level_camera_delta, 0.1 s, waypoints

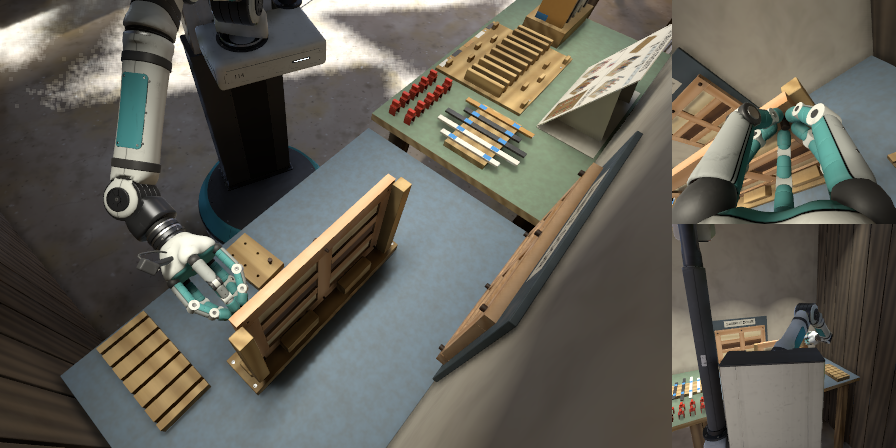R -146 640 232, 71 29 -64, -22 96 20, 18, tips 0 -15 146, 16 -5 147, 11 14 147, -10 14 147, -16 -5 147. Base. Camera 934, 4 85 53, 100 -5 0

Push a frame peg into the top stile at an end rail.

R498500502500500500499t500499500i500500500m499499500r500499499l500500500 B500500500
